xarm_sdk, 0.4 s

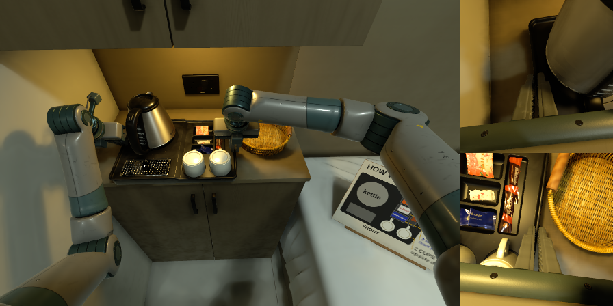R 664 -39 919, 34 0 -94, 0 -100 0, 7. L 699 361 929, 56 0 -83, 0 -100 0, 7. Base. Head -2 47. Camera 135 -2 1467, 68 -3 -74, -4 -100 0
right.set_servo_cartesian([664.0, -39.0, 919.4, 179.9, -19.8, 0.1])
right.set_gripper_position(44)
left.set_servo_cartesian([698.9, 361.0, 928.7, 179.8, -34.1, 0.1])
left.set_gripper_position(44)
base.move(0.0, 0.0, 0.0)
head.move(-2.1, 47.1)

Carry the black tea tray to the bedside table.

right.set_servo_cartesian([660.2, -39.1, 936.4, 179.6, -19.6, 0.2])
right.set_gripper_position(0)
left.set_servo_cartesian([695.9, 361.8, 945.7, 179.9, -34.0, 0.1])
left.set_gripper_position(0)
base.move(-0.1, -0.1, 0.0)
